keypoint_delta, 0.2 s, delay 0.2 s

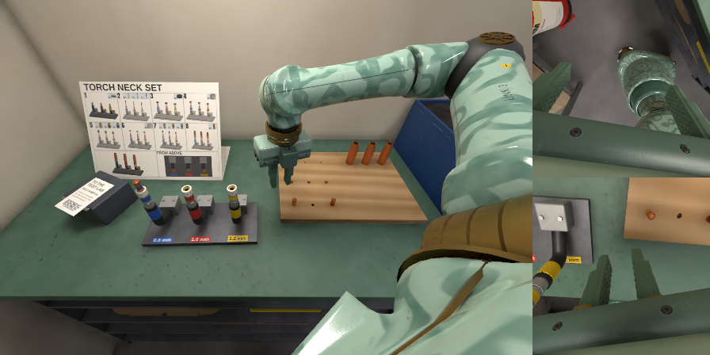R 33 363 367, 0 100 0, 95 0 30, 25. L -408 212 -47, 0 100 0, 77 0 64, 110. Base. Head -40 44. Camera 511, 0 69 72, 100 0 0

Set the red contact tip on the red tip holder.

R592544517505500493498499508 L500500500499501500499500500 B500500500
